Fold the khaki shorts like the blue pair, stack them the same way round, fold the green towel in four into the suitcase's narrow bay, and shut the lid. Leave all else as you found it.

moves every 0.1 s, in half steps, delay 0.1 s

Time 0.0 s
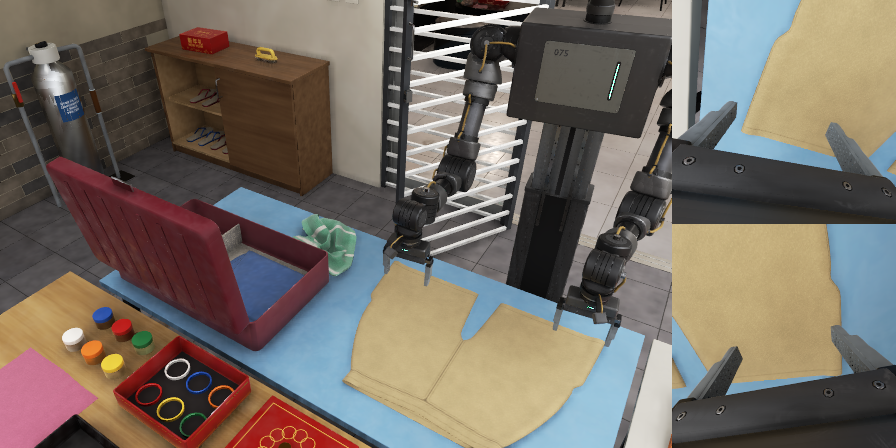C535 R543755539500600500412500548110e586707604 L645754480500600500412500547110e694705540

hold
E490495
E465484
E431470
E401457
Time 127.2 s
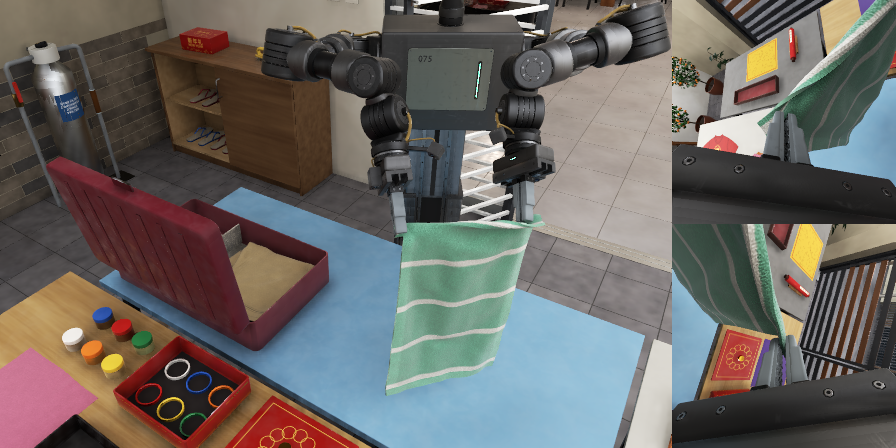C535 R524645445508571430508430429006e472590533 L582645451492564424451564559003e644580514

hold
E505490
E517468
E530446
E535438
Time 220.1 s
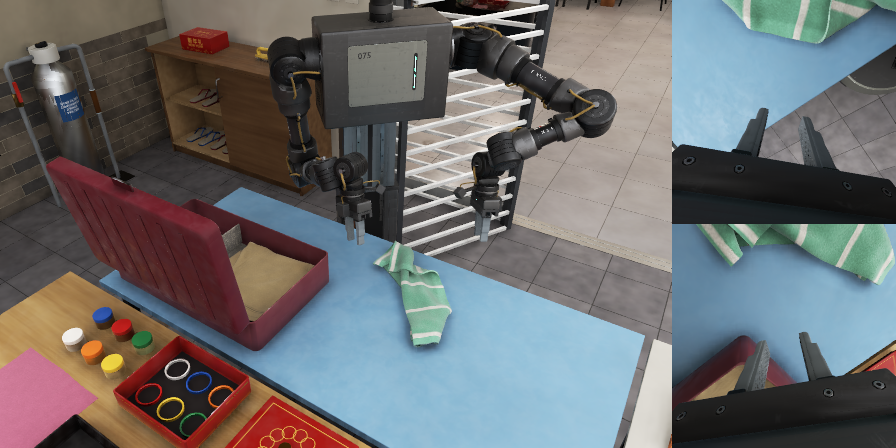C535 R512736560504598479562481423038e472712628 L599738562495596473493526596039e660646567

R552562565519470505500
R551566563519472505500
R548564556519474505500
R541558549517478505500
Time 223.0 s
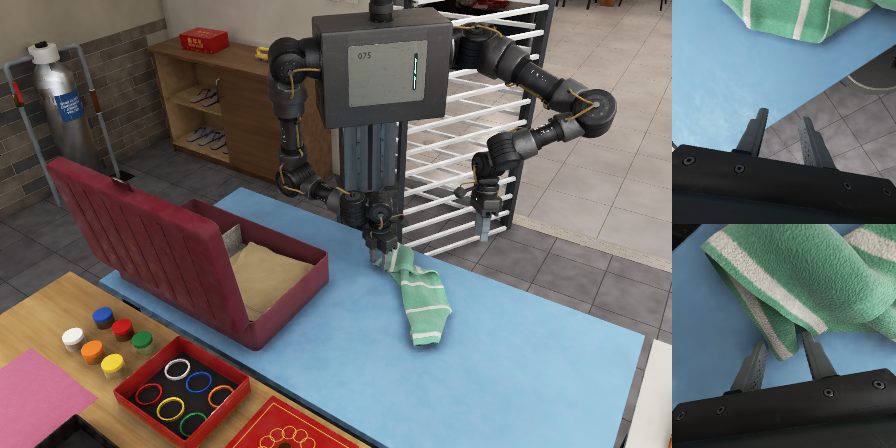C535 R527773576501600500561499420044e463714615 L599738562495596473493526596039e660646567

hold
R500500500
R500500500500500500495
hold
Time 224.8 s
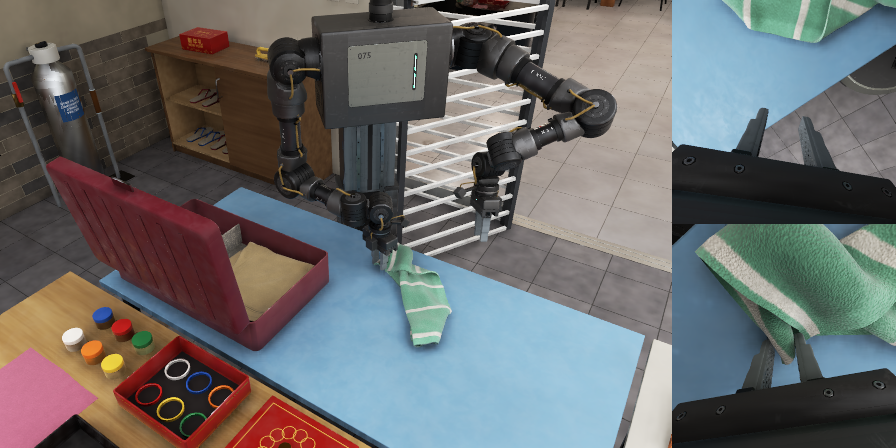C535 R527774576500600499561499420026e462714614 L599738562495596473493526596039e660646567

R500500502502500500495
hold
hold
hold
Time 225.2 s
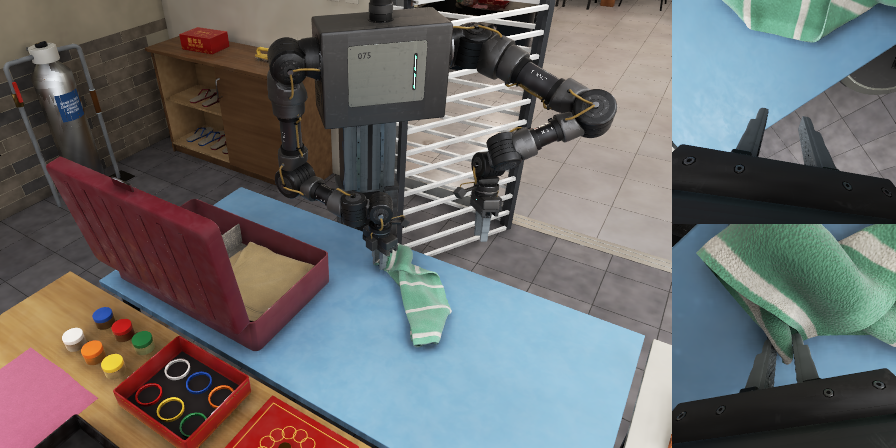C535 R527774576500600500561500420021e463714615 L599738562495596473493526596039e660646567

R500500500500500500496
hold
hold
hold
R500500500500500500491
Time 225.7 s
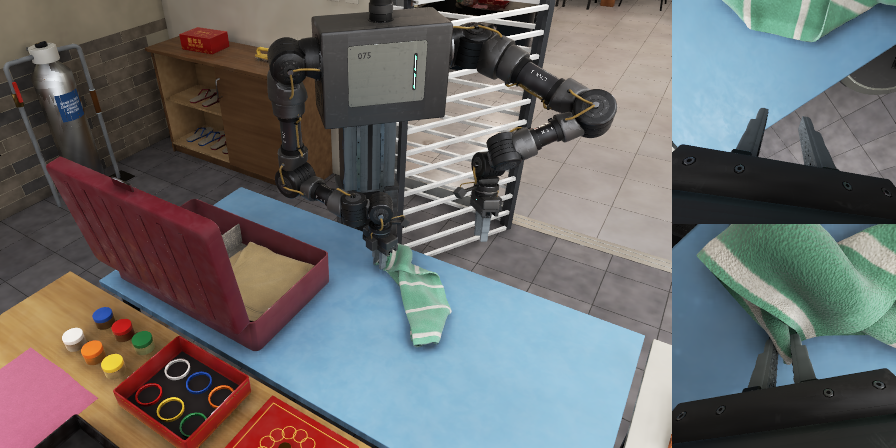C535 R527774576500600500561500420017e463714615 L599738562495596473493526596039e660646567

R500500500500500500491
hold
hold
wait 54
R497484495496500499500
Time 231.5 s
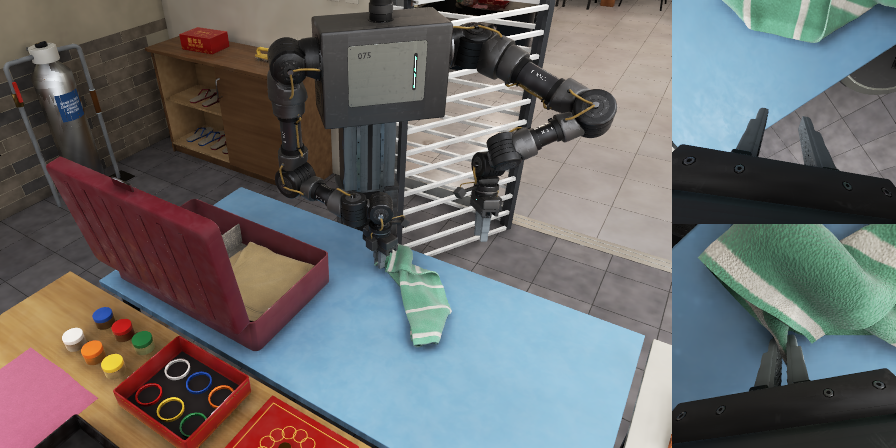C535 R527774576500600500561500420008e463714615 L599738562495596473493526596039e660646567

R495464493492500499500
R492442489488500498500
R489430482486500498500
R486428475484502497500
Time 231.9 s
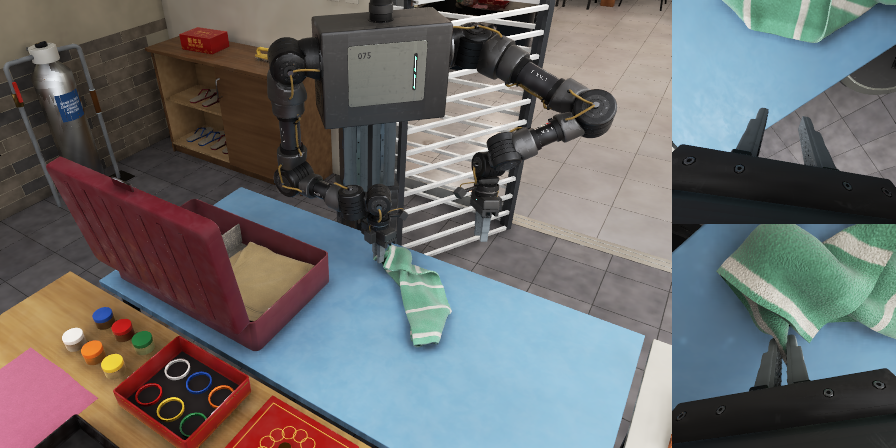C535 R526763574501600493560493421008e462714618 L599738562495596473493526596039e660646567

R484430471484504497500
R484432463483506495500e499500504
R485432457483506495500e502500500
R485434453485506495500
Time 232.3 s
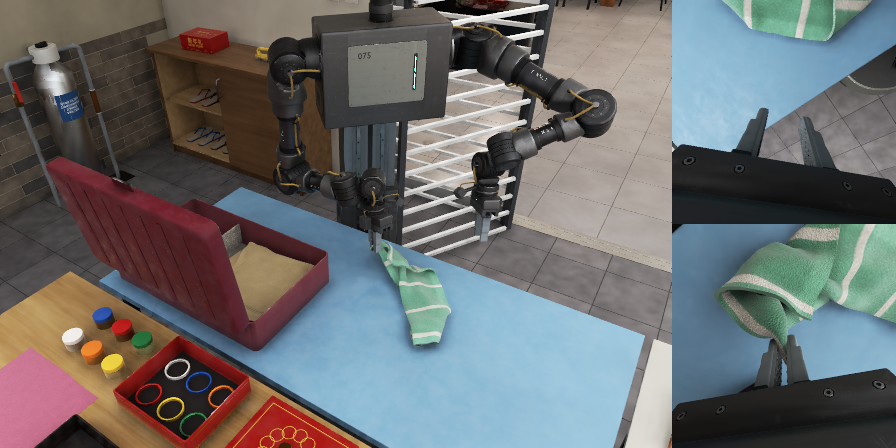C535 R522749567504598481557482420008e461714619 L599738562495596473493526596039e660646567

R484438449484506497500
R485438445485508495500
R483438441483508495500
R483438443483508495500
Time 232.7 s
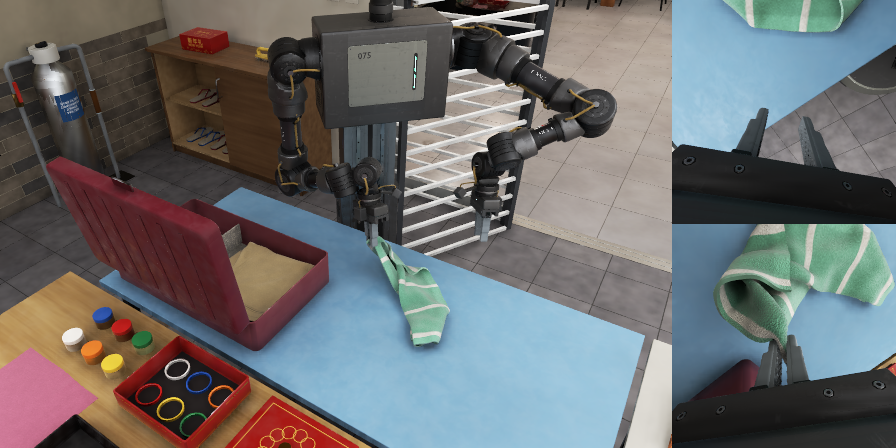C535 R519736556506595470553472420008e463714616 L599738562495596473493526596039e660646567

R483438443482506497500
R483438445485506495500
R482438446485506495500
R482438446485508493500
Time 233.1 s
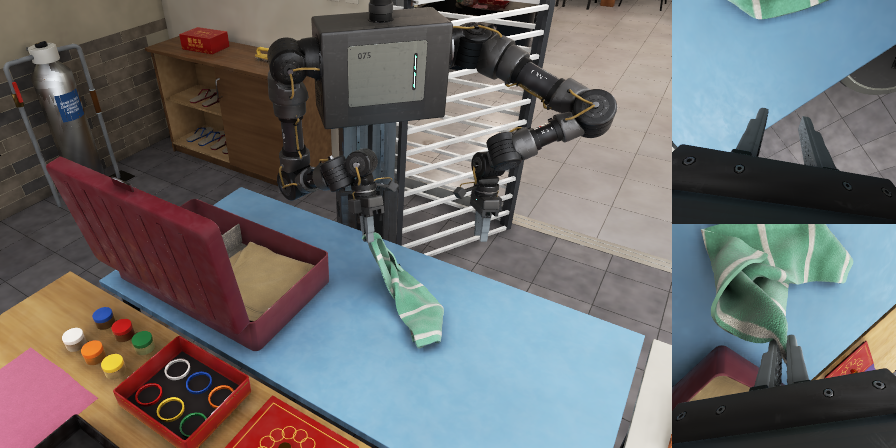C535 R516723544507591460548461421008e465714610 L599738562495596473493526596039e660646567

R482438446485508493500
R482438446485508493500
R482438446485508493500
R482440446485508493500
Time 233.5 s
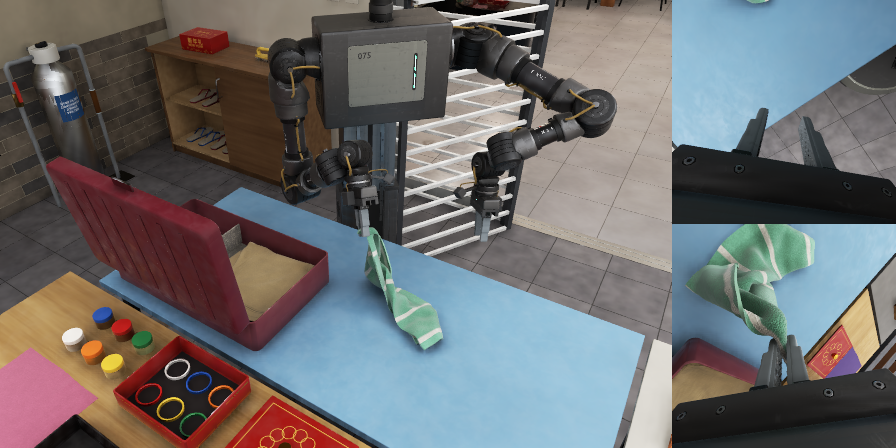C535 R512711534509586450542451423008e468714602 L599738562495596473493526596039e660646567

R480440446485506493500
R482444450485506493500
R484454459487506496500
R489464468490504496500
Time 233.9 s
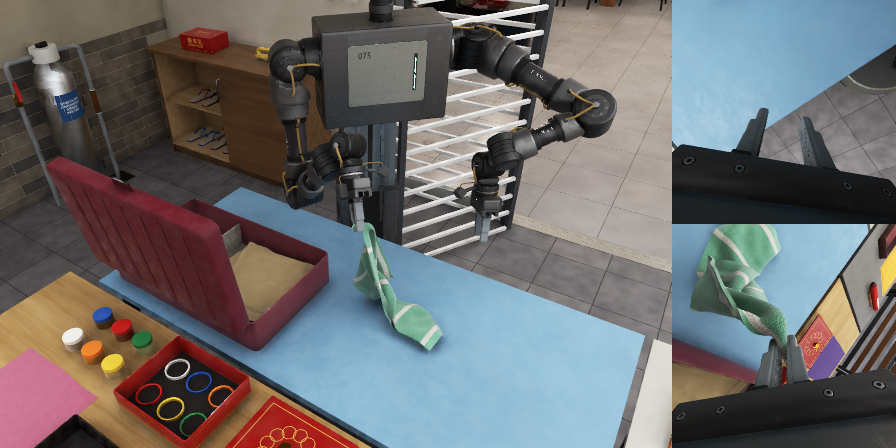C535 R509700524510580442536442427008e470713594 L599738562495596473493526596039e660646567

R492474476494504497500
R496486487496502497500
hold
hold
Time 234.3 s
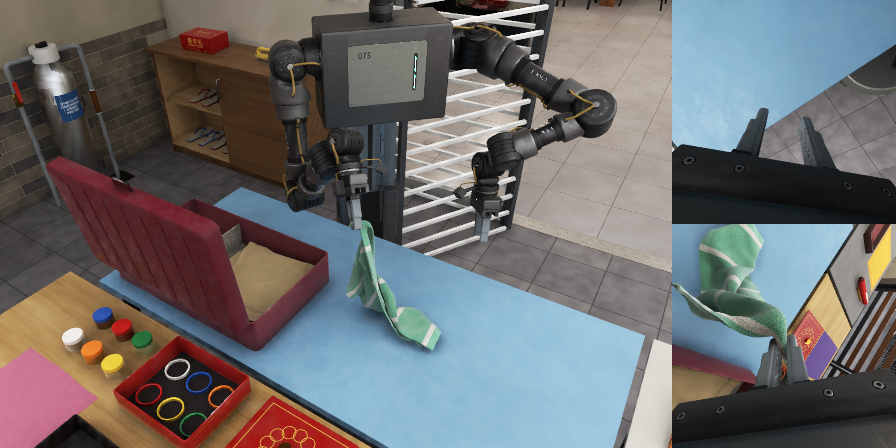C535 R508696520510579439534440428008e471712591 L599738562495596473493526596039e660646567

hold
hold
hold
hold
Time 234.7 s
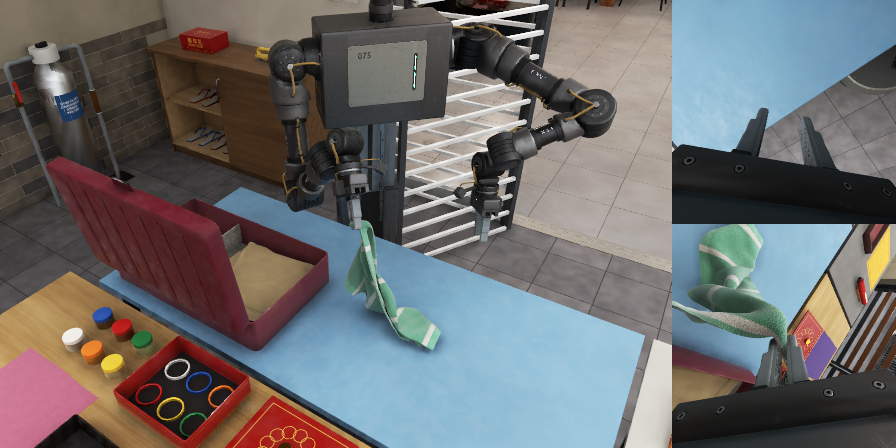C535 R508696520510579439534440428008e471713591 L599738562495596473493526596039e660646567

hold
hold
hold
hold
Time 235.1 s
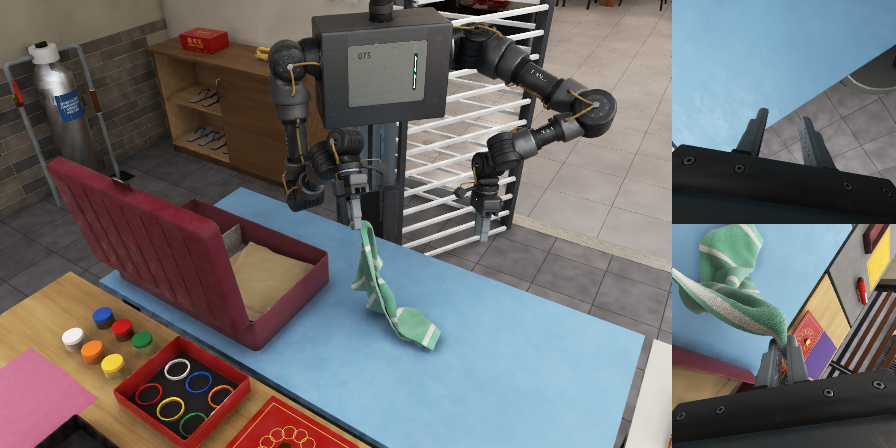C535 R508696520510579439534440428008e471713591 L599738562495596473493526596039e660646567

hold
hold
hold
hold
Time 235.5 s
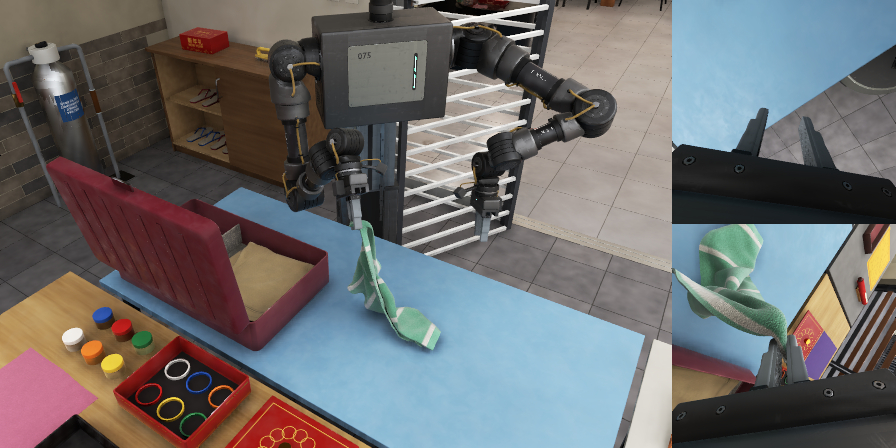C535 R508696520510579439534440428008e471713591 L599738562495596473493526596039e660646567

hold
hold
hold
hold
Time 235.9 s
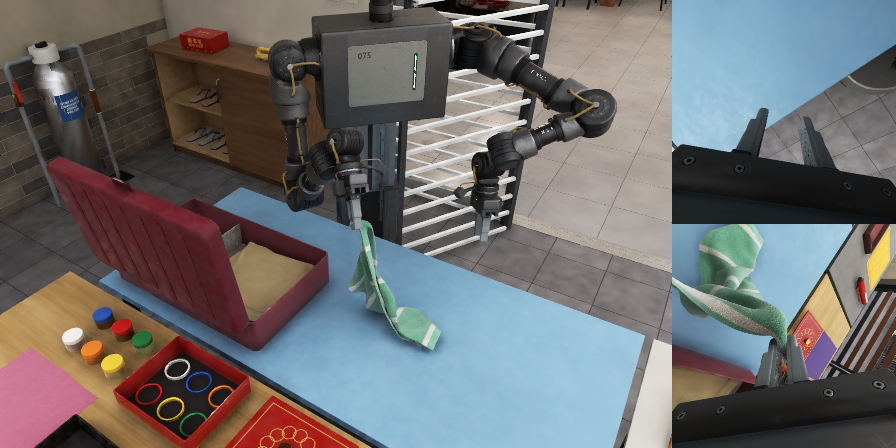C535 R508696520510579439534440428008e471713591 L599738562495596473493526596039e660646567

hold
hold
hold
L482498501497496506500
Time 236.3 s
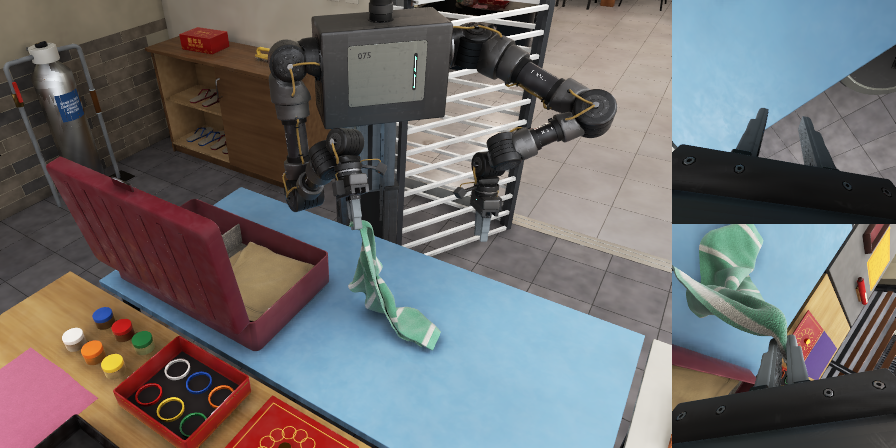C535 R508696520510579439534440428008e471713591 L599738562495596473493526596039e660646567

L461498502492492513503
L437500504487490520500
L422500506484488524500
L416500505481486527500
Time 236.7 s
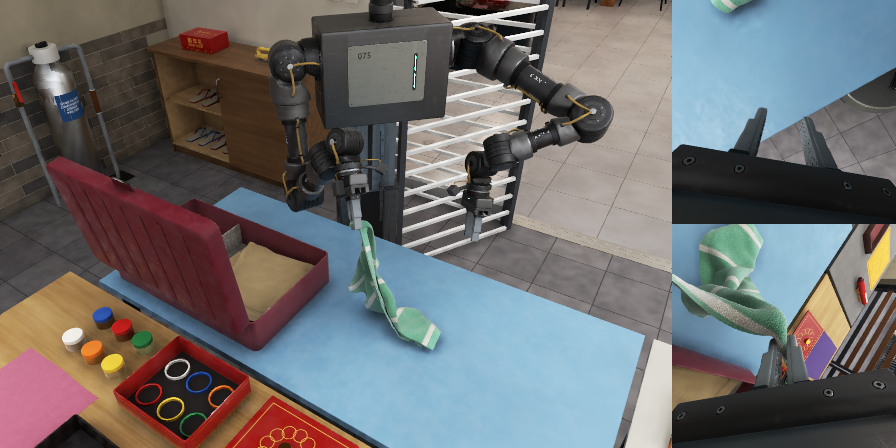C535 R508696520510579439534440428008e471713591 L588738562486593465483532593042e659653570

L416498503481486527500
R500498502 L433498499484486524500
L444496497486488522500
L450496494487490520504
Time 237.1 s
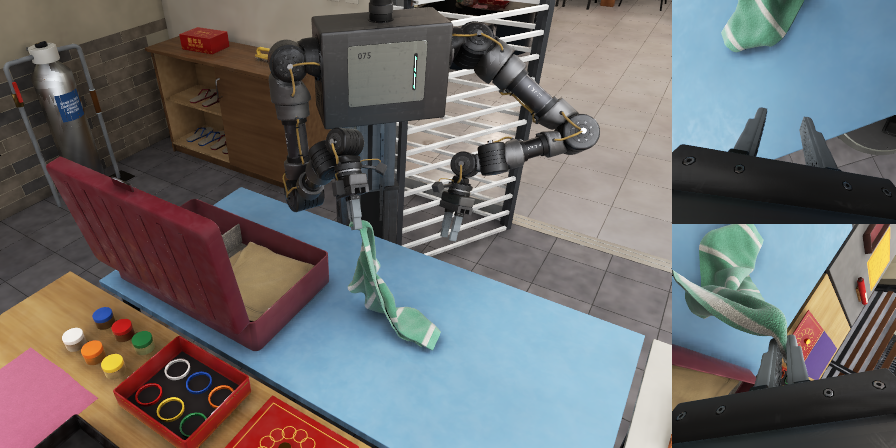C535 R508696520510579439534440428008e471713591 L572738563474585454468537587042e662675594

L447496489484488522500
L446498485482486525500
L448502483483488528500
L448502481487490530500
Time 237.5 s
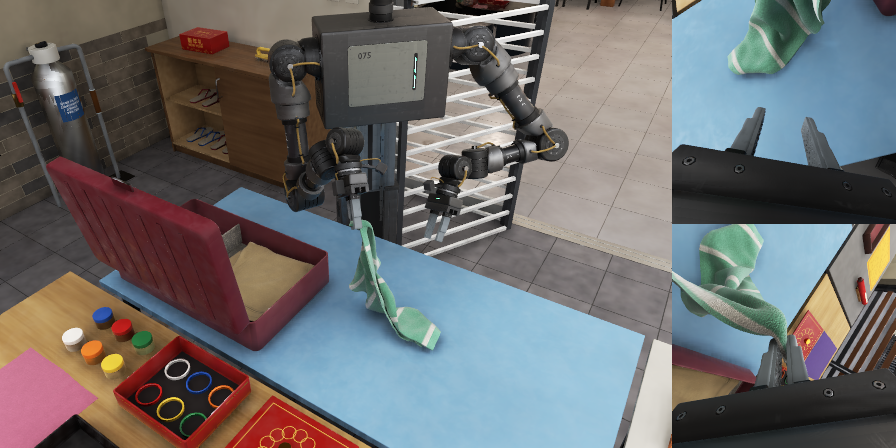C535 R507696521510579439534440428008e471713591 L560738560463573443453539579046e652693618

L446502481493494533500
L444504485498496534500
L444506485500498535500
L443506487500498536503e487506480
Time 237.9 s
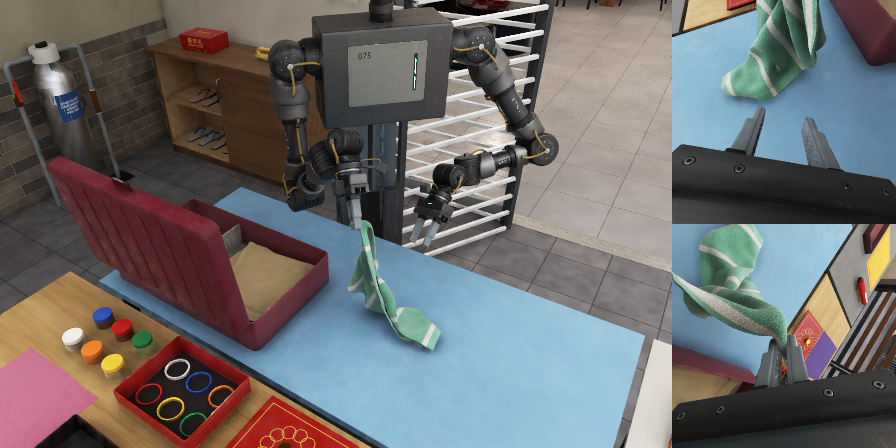C535 R508696520510579439534440428008e471713591 L550739557451564440444529577046e648696617

L446506485500500536500e486508484
L450506484500500535500e482510487
L455510480500498535500e477514490
L457510479498498534500
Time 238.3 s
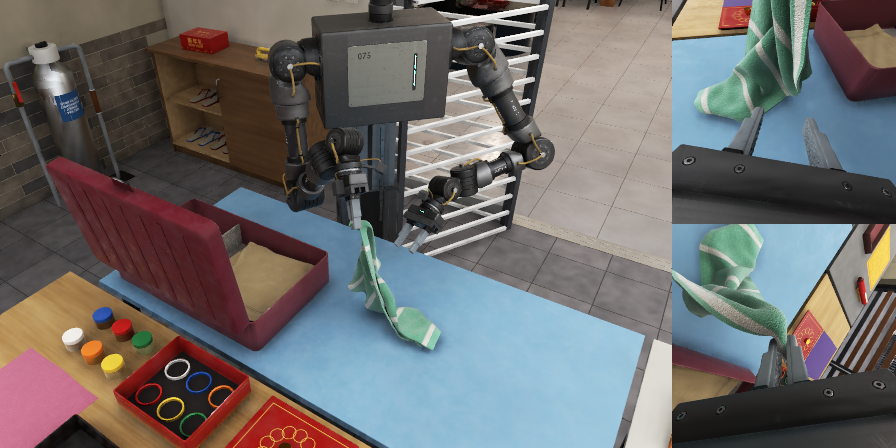C535 R507696520510579439534440428008e471713591 L540740554437550440437514577049e644698614

L463508480499498532500
L468506483500500526500
L478506486501500520500
L485504490500500514500
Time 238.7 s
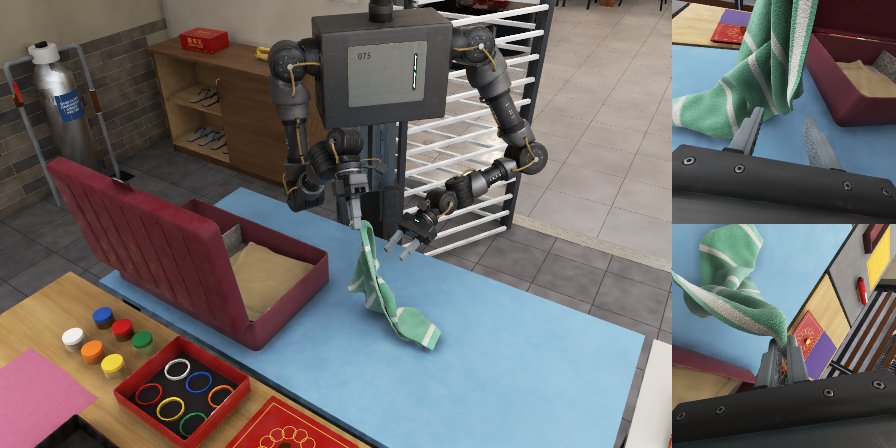C535 R507696520510579439534440428008e471713591 L533742550429536439435502576049e640701613

L495502495
hold
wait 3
R500500500
hold
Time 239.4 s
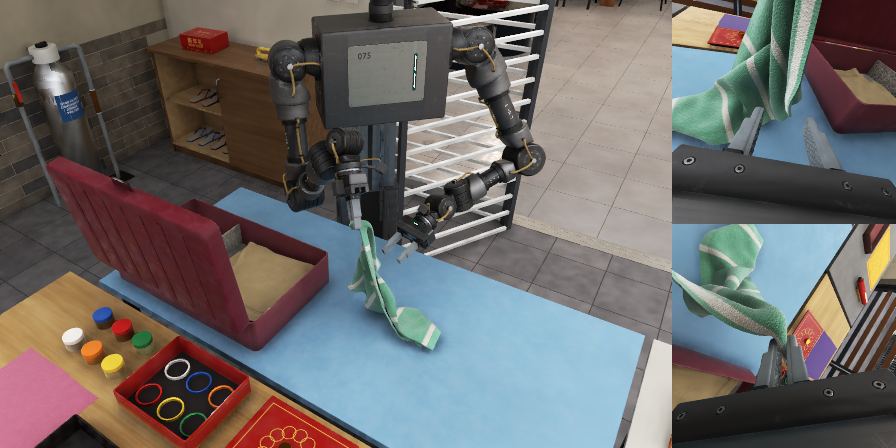C535 R507696520510579439534440428008e471713591 L532742549428534439435500576049e639701613

L494502497
L487506492
L478508486
L472512483
L469512481
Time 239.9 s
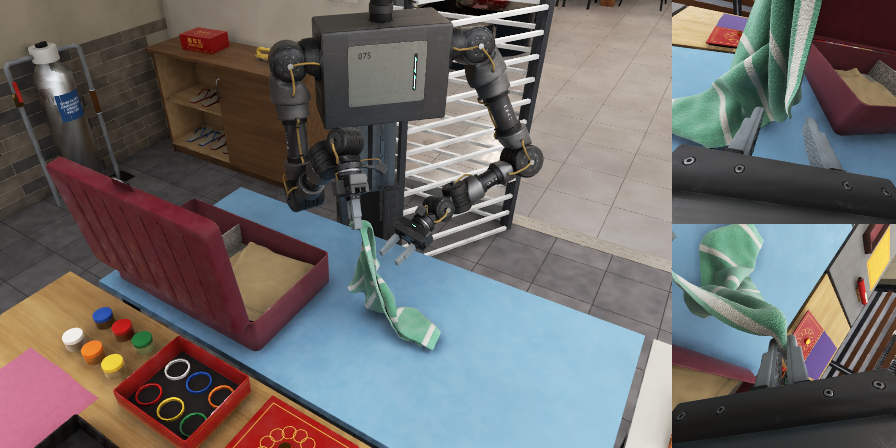C535 R508696520510579439534440428008e471713591 L529743547428534439435500576049e635703611

L469514481
L471512481
L474512486
L478508488
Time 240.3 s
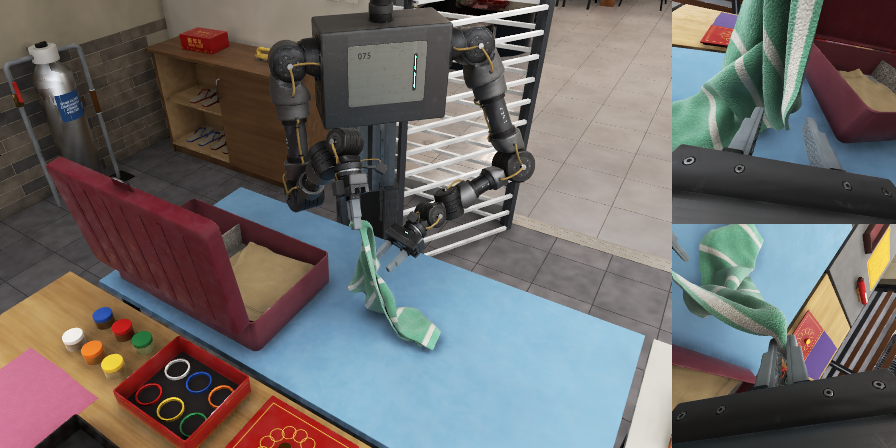C535 R507696520510579439534440428008e471713591 L523746543428534439435500576049e628705609

L483508491
L491504494
hold
hold
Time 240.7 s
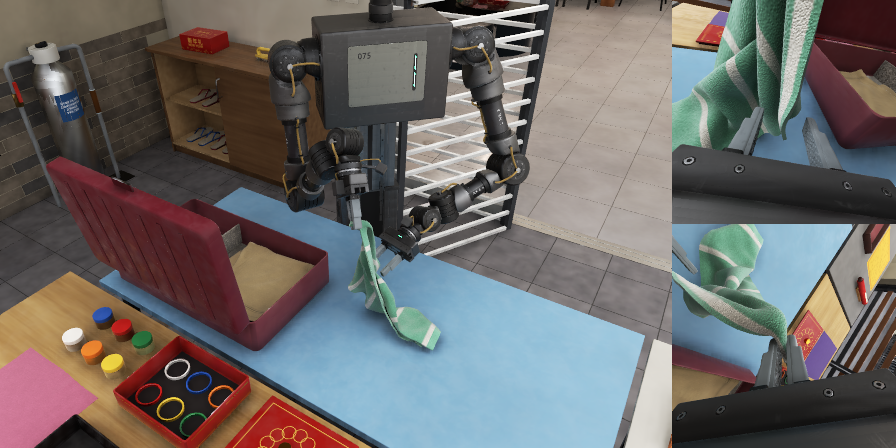C535 R507696520510579439534440428008e471713591 L520747542428534439435500576049e626706608

L500498500500500500460
L500500500500500500460
L500500500500500500460
L500500500500500500467
hold
